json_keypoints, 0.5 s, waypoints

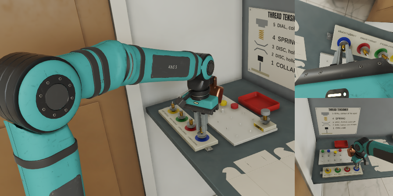R 547 319 57, 0 0 -100, -51 86 0, 12. Camera 163 -444 600, 24 87 -43, 94 -32 -14
{"arm": {"points": [547.6, 319.7, 176.8, 555.5, 305.9, 56.8, 539.3, 333.0, 56.8]}}

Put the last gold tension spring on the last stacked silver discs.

{"arm": {"points": [547.2, 319.9, 169.2, 554.8, 307.4, 49.2, 540.0, 332.2, 49.2]}}
